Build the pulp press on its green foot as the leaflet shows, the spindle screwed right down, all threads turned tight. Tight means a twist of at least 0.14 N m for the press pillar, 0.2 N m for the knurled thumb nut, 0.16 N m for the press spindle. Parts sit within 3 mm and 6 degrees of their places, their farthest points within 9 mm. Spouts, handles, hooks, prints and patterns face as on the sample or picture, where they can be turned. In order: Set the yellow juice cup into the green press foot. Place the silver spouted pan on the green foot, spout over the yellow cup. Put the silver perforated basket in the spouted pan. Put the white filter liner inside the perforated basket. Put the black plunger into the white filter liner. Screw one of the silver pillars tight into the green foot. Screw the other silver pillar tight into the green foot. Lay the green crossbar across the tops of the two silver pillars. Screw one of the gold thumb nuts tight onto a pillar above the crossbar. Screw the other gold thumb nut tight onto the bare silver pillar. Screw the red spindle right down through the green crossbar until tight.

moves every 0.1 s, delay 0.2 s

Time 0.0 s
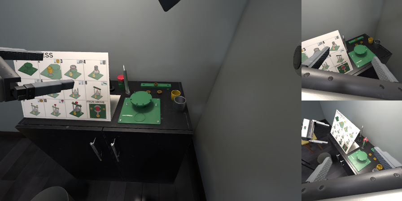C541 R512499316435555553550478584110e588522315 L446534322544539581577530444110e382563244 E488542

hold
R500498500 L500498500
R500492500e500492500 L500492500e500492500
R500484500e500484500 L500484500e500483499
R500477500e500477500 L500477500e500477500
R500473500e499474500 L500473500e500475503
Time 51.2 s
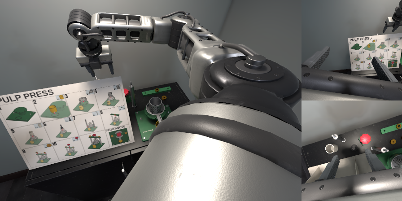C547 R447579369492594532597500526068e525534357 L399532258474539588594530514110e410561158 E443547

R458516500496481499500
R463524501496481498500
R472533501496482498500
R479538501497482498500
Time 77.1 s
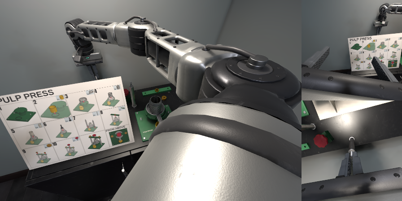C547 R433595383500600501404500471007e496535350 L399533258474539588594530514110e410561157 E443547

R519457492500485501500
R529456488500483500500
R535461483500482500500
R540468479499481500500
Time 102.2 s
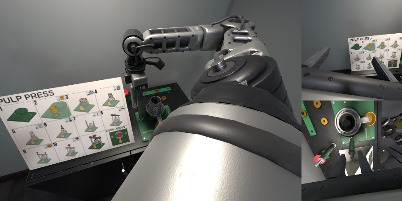C547 R489592347500600500533500406031e561535351 L399534258474539588594530514110e410562157 E443547

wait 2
R500500500500480500500
R500500500500461500500
R500501500500453500500
R500501500500453500500
R500500500500453500500
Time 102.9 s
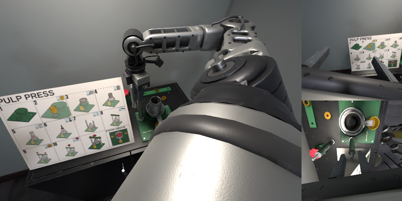C547 R489592347500600500551500414031e561535351 L399534258474539588594530514110e410562157 E443547

R500499500501453500500
R500500500500453500500
R500500500500452500500
R500500500500452500500
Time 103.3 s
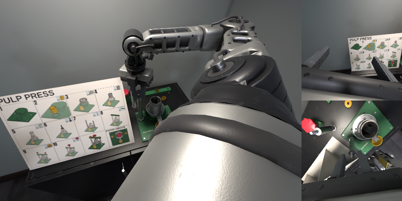C547 R489592347500600500597500474031e561535351 L399534258474539588594530514110e410562157 E443547

R500500500500453500500
R500500500500453500500
R500501500500456500500
R500503500500472500500
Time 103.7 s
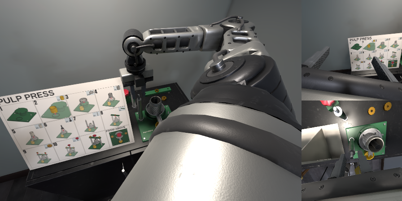C547 R489592347500600500594500535031e561535351 L399534258474539588594530514110e410562157 E443547

R500507500
R500514500500498500500
R500519500
R500514500
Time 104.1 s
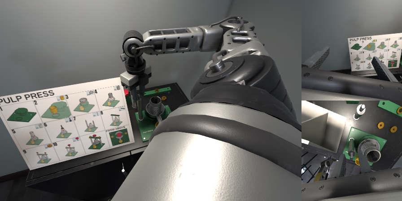C547 R489593347500600500565500576031e561535351 L399534258474539588594530514110e410562157 E443547

hold
hold
hold
R500500500500500500479
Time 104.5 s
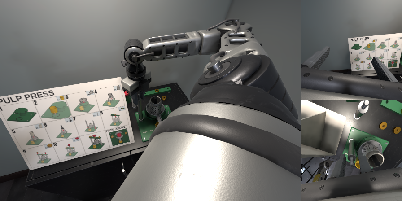C547 R489599347500600500564500576031e560536351 L399534258474539588594530514110e410562157 E443547

hold
hold
hold
R500500500500512500500
R500500500500534500500
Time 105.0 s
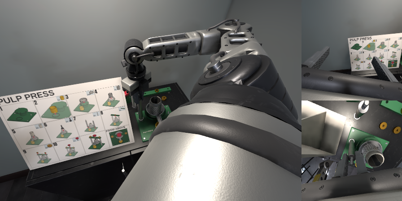C547 R489599347500600500564500576019e560536351 L399534258474539588594530514110e410562157 E443547

R500500500500538500500
R500500500500523500500
hold
hold
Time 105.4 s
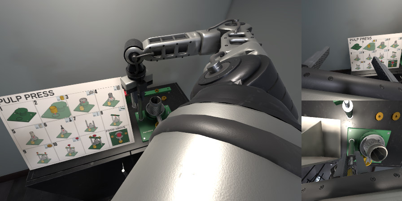C547 R489599347500600500586500551020e560537351 L399534258474539588594530514110e410562157 E443547

R500500500500502500517
hold
hold
hold
